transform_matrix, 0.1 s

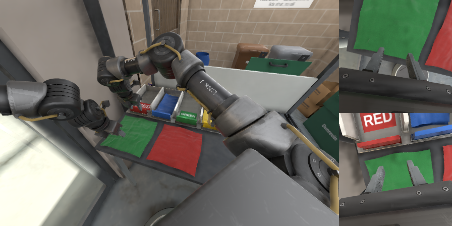R 664 -142 126, 24 -24 -94, -72 -70 0, 50. L 531 -4 126, 24 -25 -94, -72 -70 0, 50. Base. Head -32 43. Camera 121 -43 563, 62 -38 -68, -52 -85 0
right matrix: 0.655 -0.716 0.239 0.664 -0.673 -0.698 -0.245 -0.142 0.342 -0.001 -0.940 0.126; gripper: 0.050
left matrix: 0.655 -0.716 0.241 0.531 -0.672 -0.698 -0.247 -0.004 0.345 0.000 -0.938 0.126; gripper: 0.050
base: 0.000 0.000 0.000
head: -0.551 0.749

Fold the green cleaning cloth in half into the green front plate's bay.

right matrix: 0.626 -0.746 0.228 0.665 -0.701 -0.666 -0.255 -0.139 0.342 0.000 -0.940 0.121
left matrix: 0.620 -0.751 0.227 0.538 -0.705 -0.660 -0.260 0.005 0.345 0.001 -0.939 0.120
head: -0.549 0.749
